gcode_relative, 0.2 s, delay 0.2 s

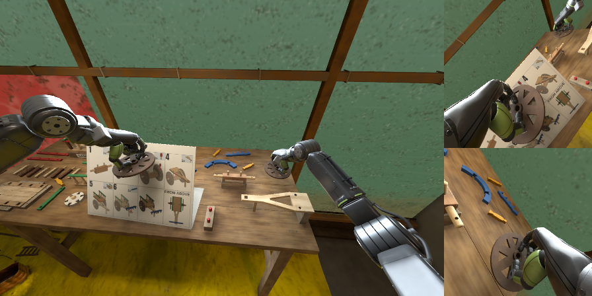R 681 -208 62, 8 -8 -99, 91 41 4, 10, tips 18 29 107, 18 63 108, 6 45 62, -10 43 56, -22 42 51. L 454 306 257, 0 0 -100, -94 34 0, 10, tips 17 -29 107, 18 -63 108, 6 -44 63, -10 -42 56, -22 -42 50. Base. Camera 107 6 581, 81 7 -58, 8 -100 0

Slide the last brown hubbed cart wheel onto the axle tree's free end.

T1 G91 G1 X0.8 Y0.6 Z-0.5 A0.0 B0.0 C0.0 S0.0
T2 G91 G1 X0.8 Y0.4 Z-0.5 A0.0 B0.0 C0.0 S0.0
M100 (base) 0.4 0.2 0.0
